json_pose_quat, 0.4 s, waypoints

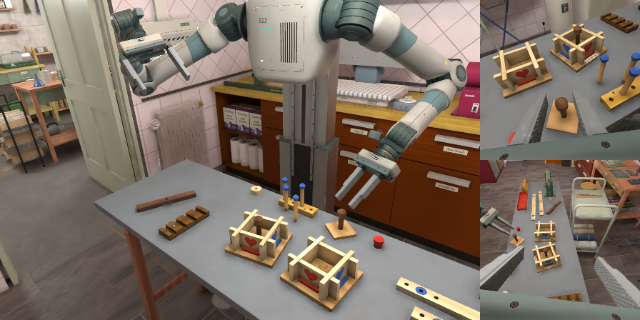R 499 -158 1302, 17 77 -62, 95 -30 -11, 128. L 274 320 933, 71 -35 -61, -44 -90 0, 45. Base. Camera 1122 599 1491, -70 -57 -43, -60 80 -7
{"right": {"position": [0.499, -0.158, 1.302], "rotation": [0.297, -0.740, -0.512, -0.320], "gripper": 0.128}, "left": {"position": [0.274, 0.320, 0.933], "rotation": [0.099, 0.875, -0.202, 0.429], "gripper": 0.045}, "base": [0.000, 0.000, 0.000]}

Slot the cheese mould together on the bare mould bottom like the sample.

{"right": {"rotation": [0.297, -0.739, -0.512, -0.321]}, "left": {"position": [0.294, 0.311, 0.884], "rotation": [0.099, 0.875, -0.202, 0.428]}}
